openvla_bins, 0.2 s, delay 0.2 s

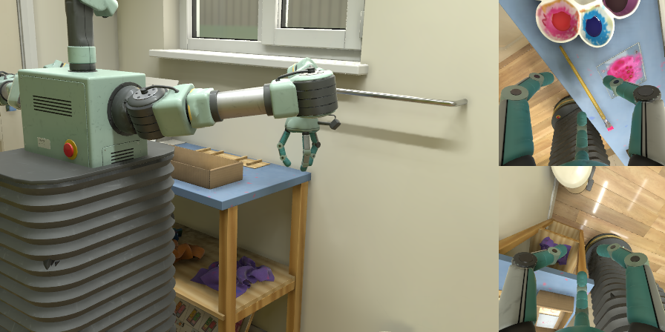R 139 -9 1429, -2 97 25, -77 14 -62, 52, tips 0 -35 147, 30 17 147, -29 17 147. L -686 -131 2032, 9 93 36, 64 -33 69, 84, tips 0 45 147, 48 -28 147, -43 -25 147. Base. Camera 483, 2 -97 -26

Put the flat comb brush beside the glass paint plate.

128 128 128 128 128 128 94 128 128 128 128 128 128 128 128 128 128 117 125 128 128 128 133 128 128 128 128 128 128 128 128 128 128 128 128
